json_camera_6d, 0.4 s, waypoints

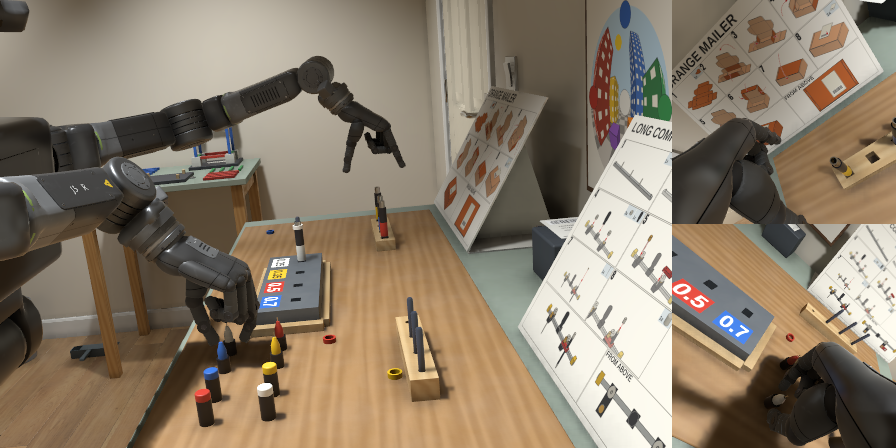R -137 140 868, 10 97 24, 99 -10 -2, 13, tips 15 27 124, 15 67 125, 6 43 74, -10 40 66, -21 39 60. L 81 -124 1426, 10 97 24, -100 9 2, 71, tips 16 12 123, 15 -104 124, 6 -44 74, -10 -40 66, -22 -39 60. Base. Camera 371, -10 -97 -24
{"right": {"position": [-0.137, 0.140, 0.868], "rotation": [-0.005, -0.238, 0.971, 0.995, -0.102, -0.019], "gripper": 0.013, "thumb": [0.015, 0.027, 0.124], "index": [0.015, 0.067, 0.125], "middle": [0.006, 0.043, 0.074], "ring": [-0.010, 0.040, 0.066], "little": [-0.021, 0.039, 0.060]}, "left": {"position": [0.081, -0.124, 1.426], "rotation": [0.000, 0.245, -0.970, -0.995, 0.092, 0.023], "gripper": 0.071, "thumb": [0.016, 0.012, 0.123], "index": [0.015, -0.104, 0.124], "middle": [0.006, -0.044, 0.074], "ring": [-0.010, -0.040, 0.066], "little": [-0.022, -0.039, 0.060]}, "base": [0.000, 0.000, 0.000]}

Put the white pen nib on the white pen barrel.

{"right": {"position": [-0.136, 0.152, 0.871], "rotation": [-0.006, -0.243, 0.970, 0.994, -0.111, -0.022], "gripper": 0.013, "thumb": [0.015, 0.027, 0.124], "index": [0.015, 0.067, 0.125], "middle": [0.006, 0.043, 0.075], "ring": [-0.010, 0.041, 0.066], "little": [-0.021, 0.039, 0.059]}, "left": {"position": [0.081, -0.124, 1.426], "rotation": [0.000, 0.245, -0.970, -0.995, 0.092, 0.023], "gripper": 0.071, "thumb": [0.015, 0.012, 0.123], "index": [0.015, -0.105, 0.124], "middle": [0.006, -0.044, 0.074], "ring": [-0.010, -0.040, 0.066], "little": [-0.021, -0.039, 0.059]}, "base": [0.000, 0.000, 0.000]}
